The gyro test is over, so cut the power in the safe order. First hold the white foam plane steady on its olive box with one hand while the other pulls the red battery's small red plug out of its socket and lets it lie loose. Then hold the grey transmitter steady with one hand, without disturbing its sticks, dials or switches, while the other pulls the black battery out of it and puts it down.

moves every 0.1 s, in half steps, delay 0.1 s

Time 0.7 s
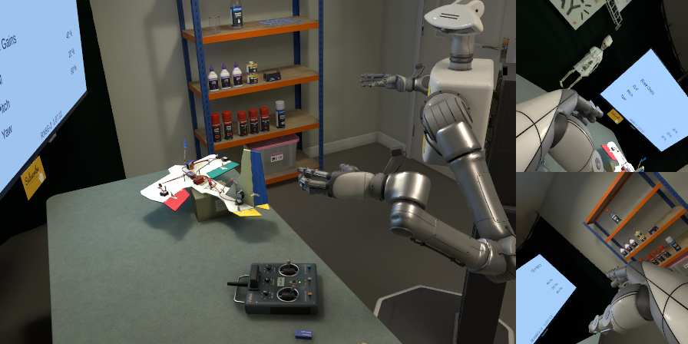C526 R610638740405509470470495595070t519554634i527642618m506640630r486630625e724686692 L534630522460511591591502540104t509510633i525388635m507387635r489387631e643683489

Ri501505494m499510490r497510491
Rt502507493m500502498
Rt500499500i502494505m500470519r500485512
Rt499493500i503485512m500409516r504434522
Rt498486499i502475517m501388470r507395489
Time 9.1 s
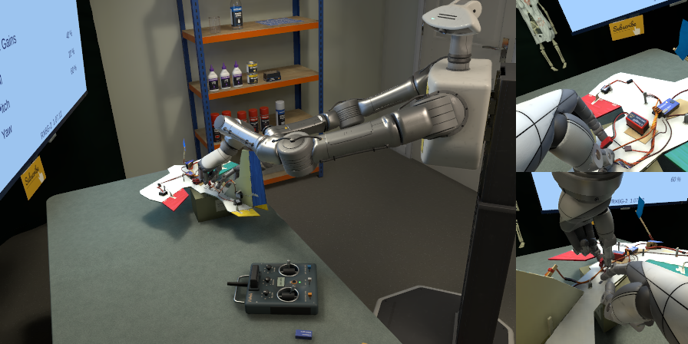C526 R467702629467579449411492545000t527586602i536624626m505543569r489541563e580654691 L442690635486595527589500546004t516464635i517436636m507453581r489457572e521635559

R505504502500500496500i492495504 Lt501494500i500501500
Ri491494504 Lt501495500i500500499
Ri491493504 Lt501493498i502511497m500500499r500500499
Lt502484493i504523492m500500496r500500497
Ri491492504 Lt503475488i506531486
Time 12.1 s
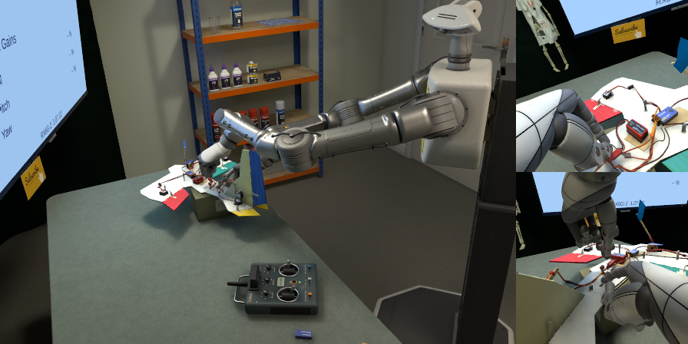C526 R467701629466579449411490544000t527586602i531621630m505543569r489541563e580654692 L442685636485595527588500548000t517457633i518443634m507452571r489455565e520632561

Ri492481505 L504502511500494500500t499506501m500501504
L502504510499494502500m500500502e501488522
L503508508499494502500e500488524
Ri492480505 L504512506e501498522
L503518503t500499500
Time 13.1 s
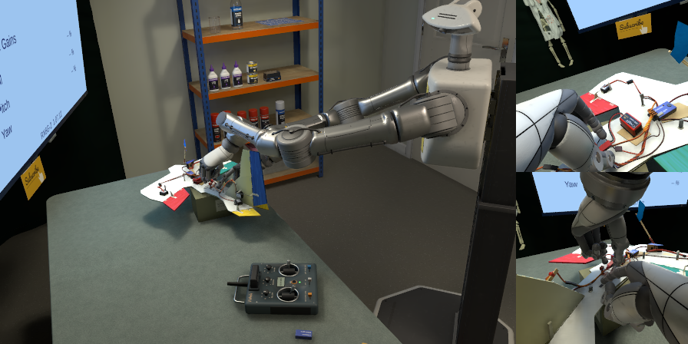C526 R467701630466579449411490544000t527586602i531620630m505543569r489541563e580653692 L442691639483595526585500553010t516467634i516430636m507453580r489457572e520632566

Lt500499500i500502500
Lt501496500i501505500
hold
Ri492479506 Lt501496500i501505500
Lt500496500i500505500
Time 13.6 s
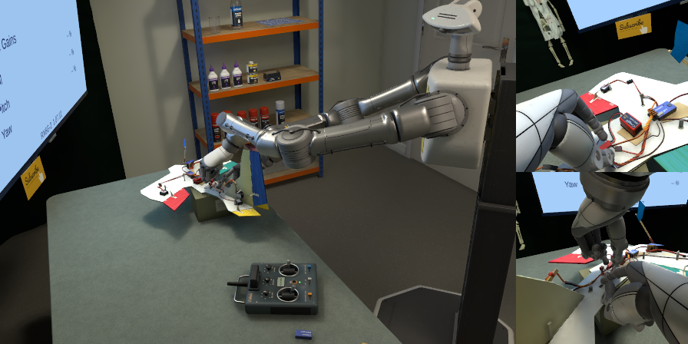C526 R467701630465579449411490544000t527586602i531619631m505543569r489541563e580653692 L442691639483595526585500553004t516464634i517434636m507453580r489457572e520632566

Li500505500
Lt500496500i500505500
Ri492480505 Lt500498500i500503499
Lt501494498i501508497m500500498r500499498
Ri492481504 Lt502489496i502512495m500500496r500500497
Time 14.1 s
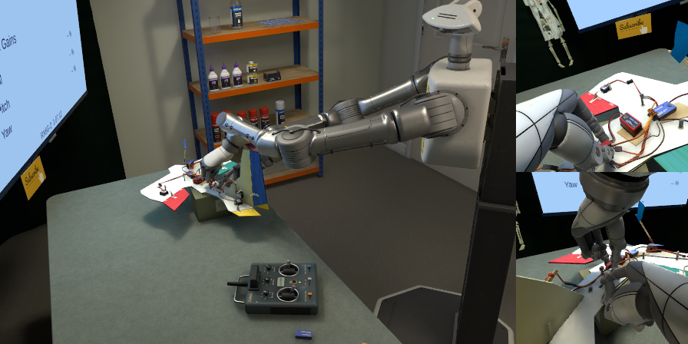C526 R467701630465579449411490545000t527586602i531619631m505543569r489541563e580653692 L442691639483595526585500553000t517461635i517439636m507453580r489457572e520632566

Lt501487495i502513495r500500497
Lt501487496m500500497r500500497
Ri492480504 Lt501487496m500500497r500500497
Lt501488496m500500497r500500497
Lt501488496m500500497r500499497
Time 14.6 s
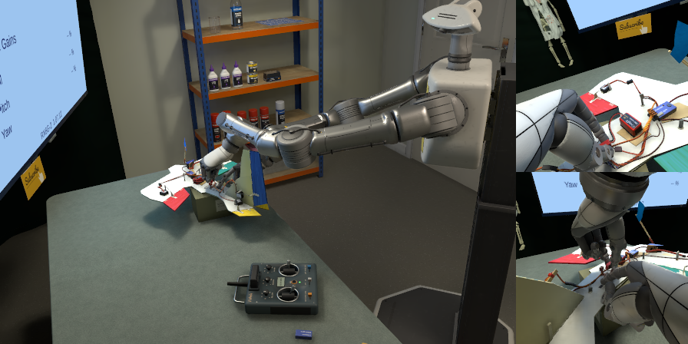C526 R467701630465579449411490545000t527586602i531618631m505543569r489541563e580653692 L442691639483595526585500553000t517460634i517441635m507453575r489457567e520632566

L502498501t501488496m500500497r500499497
Ri492482504 L500488500t501487496m500500497r500499497
L495480498t501487496m500500497r500499497
L478480494t501487496m500500497
L465490490t501488496m500499498r500499499
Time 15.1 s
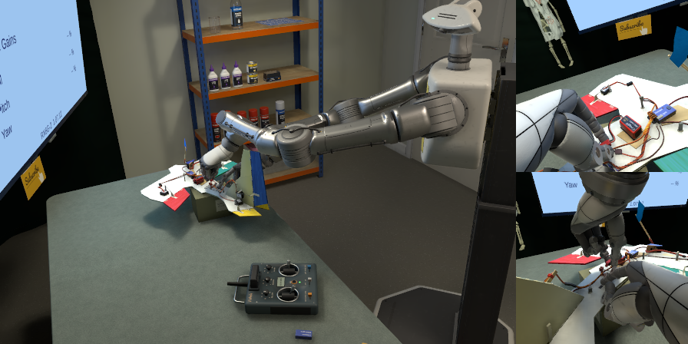C526 R467701630465579449411490545000t527586602i531618631m505543569r489541563e580653692 L442689639483595526585501553000t517460634i517441635m507452570r489455562e520631566

Ri492482505 L463504490t501488496m500499498r500498499
L471516491t501487496
L483524494500500500500t501487496
L493528497t501487496
Ri492483504 L500526500t501487496
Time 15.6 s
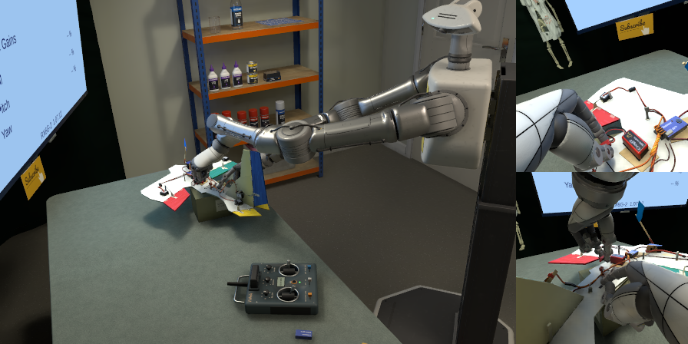C526 R467701630465579449411490545000t527586602i531618632m505543569r489541563e580653692 L434691637484595526585500553000t517460634i517441635m507451568r489453560e521630571

L502520501t500491497i501509497
L503510499t500497499i500503499
Lt500501500i500499500
L503502499
Lt500501500
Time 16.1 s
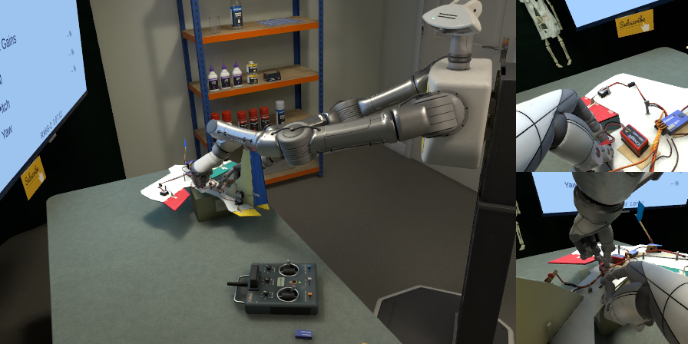C526 R467701630465579449411490545000t527586602i531618631m505543569r489541563e580653692 L433695637484595526585500553000t517461634i517439636m507451568r489453560e521632572

Lt500502500i500499500
Ri493484504 Lt499504500i499497499
Lt499508500i499492499m500500502r500502504
Lt499509500i499492499m500502508r500501505
Lt498509501i499496501m500501505r500501506
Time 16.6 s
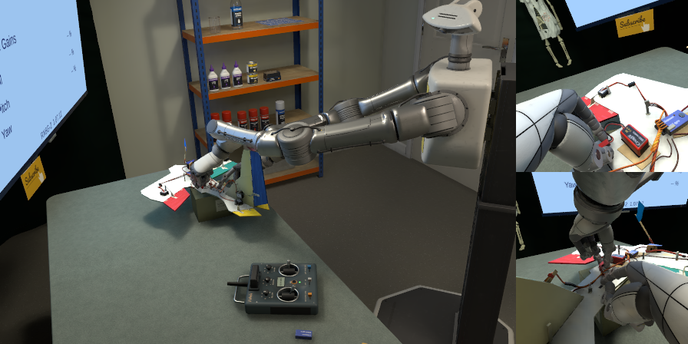C526 R467701630465579449411490545000t527586602i531618631m505543569r489541563e580653692 L433695637484595526585500553003t516463633i517435635m507451568r489454561e521632572

Lt499507501i500500501m499501508r500501506
Lt499506501
Ri492485503 Lm500500505r500502504
Lt500503501m500500503
Lt499500500i500504499
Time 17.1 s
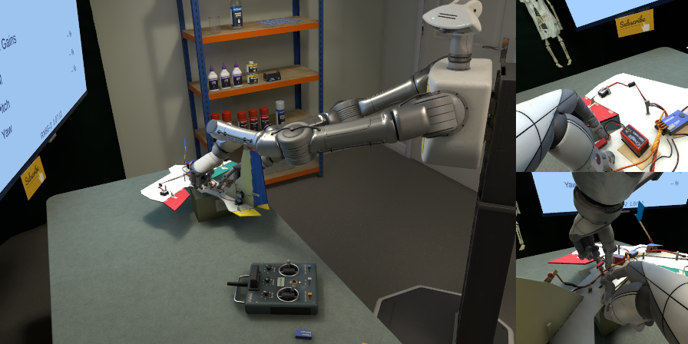C526 R467701630465579449411490545000t527586602i531618631m505543569r489541563e580653692 L433695637484595526585500553010t516468633i517431636m507453579r489456570e521632572

R507514499 L503500499t500495499i501508498m500500499r500500499
R503504497 L503490499t500495499m500500497r500500497
R501490498i493484504 L502474501t500495499i501507498m500500496
R501464498i493484504 L503446499t500502501i499494501m500500502r500500502
R509444495i495486503 L504428486500498500500t499506502i499490502m500500502
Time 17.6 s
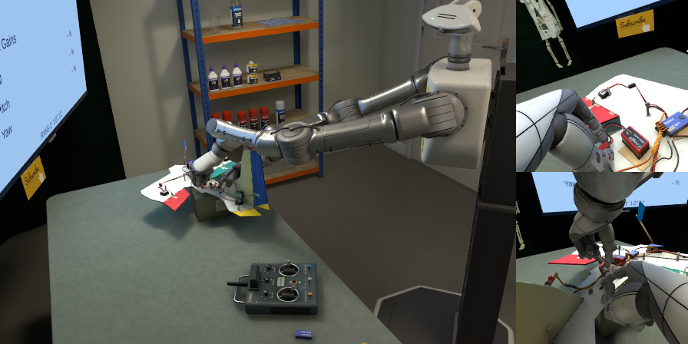C526 R466700629466579449411491545000t527586602i528615632m505543569r489541563e579652691 L433693637484595526585500553001t516464633i518439634m507453577r489457569e521631571

R535440490499494497500i502502500 L507426457501496503500t499509501i499488501m500500503
R567458482502488501500i506510498 L507440426501494503500t498510500i499489500
R590482477503484503500i506512497e536524552 L507454404501492503500t498510500i499489500
R602502474502480505500i504510497e543536550 L508462396502490501500t498510500i499489500
R606512474500478504500e546536548 L511468393503488503500t498511500i500489500
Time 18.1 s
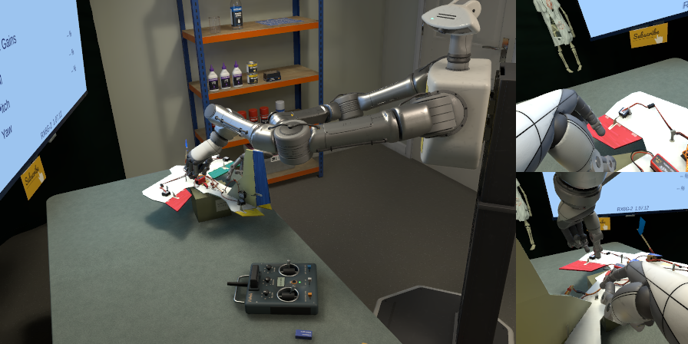C526 R477689626470580448408490539000t527586602i529612633m505543569r489541563e582651701 L434677623480595526582502557022t514476634i516423635m507453580r489457572e518624554

R606512474500478504500 L518470394503488503500t498511500i500489500
R606514469502478505500 L529476394505484504500t498511500i500489500
R604518464502478505500 L537482394504480506500t498510499i500490500
R598524455501476507500 L547488396505476509500t498510499i500490500
R587530445503474508500 L556494402505474509500t499508500
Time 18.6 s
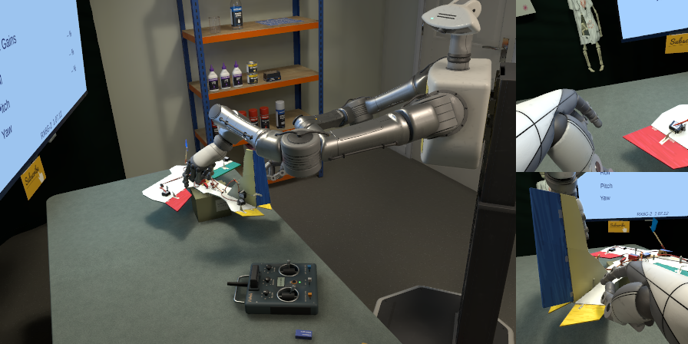C526 R504693618475579444403485521000t527586602i531618631m505543569r489541563e594659712 L439671595472593526574503567048t511493634i516404635m507453580r489457572e522621527

R575540433503472508500 L565500406505472509500i500496500
R559544424503470508500 L568504410507470510500
R544548419503470508500 L569508411507470510500
R533548414503472508500 L569512411507468510500
R521542406502474510500 L569518411507470510500
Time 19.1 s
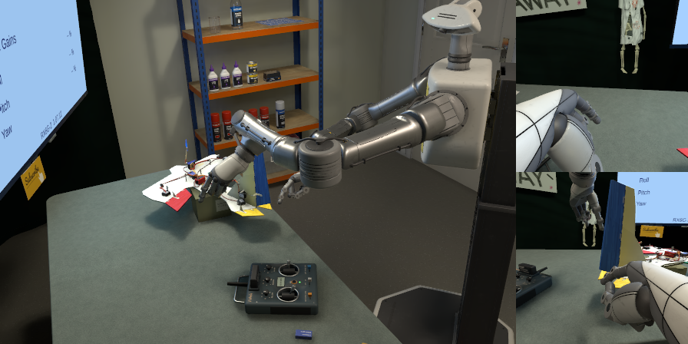C526 R522704600483579442403477496000t527586602i531618631m505543569r489541563e596666708 L455670570457588522554505584059t510501634i516397635m507453580r489457572e532618505

R507534402502474510500 L567524412505470509500
R491526399503476508500 L564530413505472509500
R478518400501478507500 L560538413506474507500
R471510401501480507500 L555546413506474507500
R464506405502484505500 L552552414506476507500
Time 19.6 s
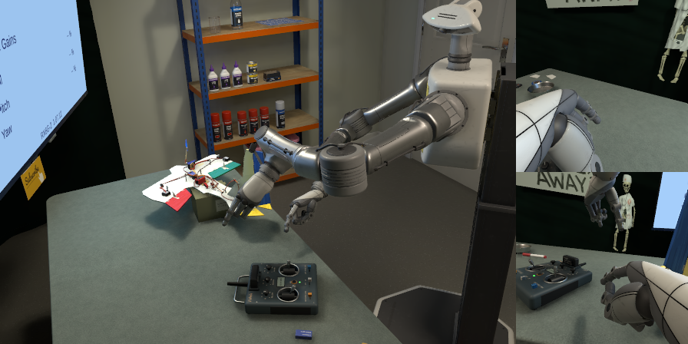C526 R523713574491580440408470474000t527586602i531618631m505543569r489541563e585664689 L471677547445582515531504595059t510501634i516397635m507453580r489457572e544616490

R466502416502486505500 L548558419503478508500
R473500430502488505500 L546560424504480506500
R480500451500492504500 L540556432502484505500
R488498473499496502500e487478452 L532548444503488503500
R496496489 L522534462501490503500
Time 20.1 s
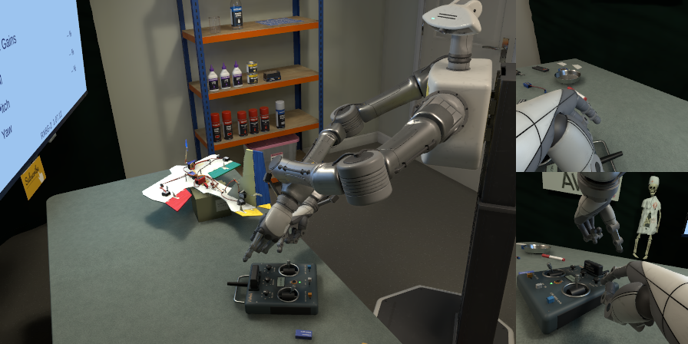C526 R515715553496581441414467461000t527586602i531618631m505543569r489541563e574651666 L483692525437578507512501599059t510501634i516397635m507453580r489457572e553617481

R501496498 L514520478
L509508491500496500500
L503500497500498500500
hold
hold
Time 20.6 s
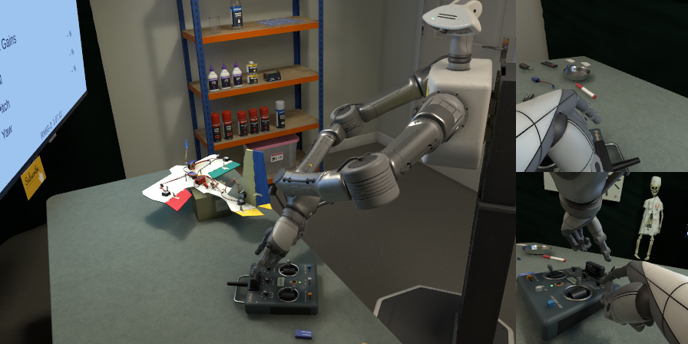C526 R514715552496580441414467461000t527586602i531618631m505543569r489541563e573650663 L485698519436577504507500600059t510501634i516397635m507453580r489457572e555618479

hold
hold
hold
R505498502 L503498503
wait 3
R500504496 L502508501
R496512489 L504520500
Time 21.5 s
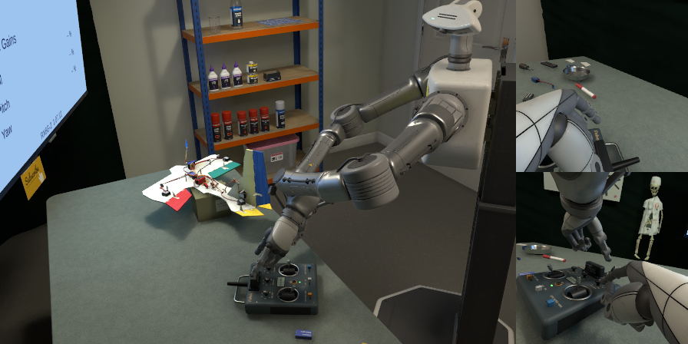C526 R514715552496580441414467461000t527586602i531618631m505543569r489541563e573651664 L485698519436577504507500600059t510501634i516397635m507453580r489457572e555618479

R492522483502498501500 L504534500
R491526481 L505540498
R492526488 L504536500
R499522497 L504526502
R505516504 L504518502
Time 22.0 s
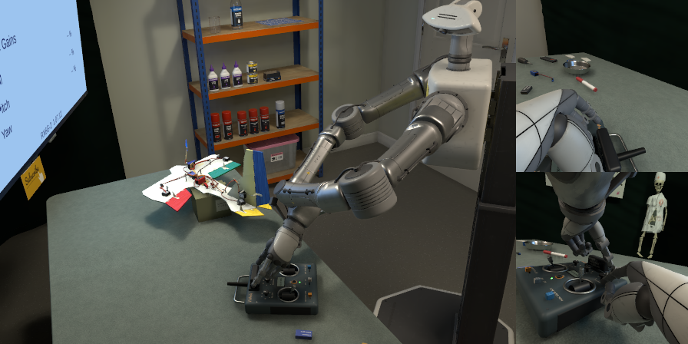C526 R512722548496581441415467460000t527586602i531618631m505543569r489541563e573647653 L486707519436577504507500600059t510501634i516397635m507453580r489457572e554624481

R506516505 L504514502502500501500
L502508501
Ri497497502
Ri496497502
Ri495495502 Lt500499500i500502500
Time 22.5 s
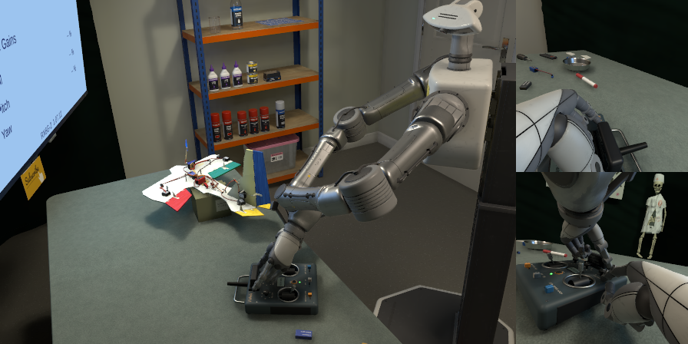C526 R512724548495580440415465460000t527586602i535623629m505543569r489541563e574650652 L486710519436577505507500600059t510501634i516397635m507453580r489457572e554626481

R506504501i494494503 Lt501496500i501505500
Ri494493503 Li501505500
Ri494492503 Lt501496500i500505500
Ri494491504 Lt501496500i500506500
Ri494491504 Lt501496500i500506500
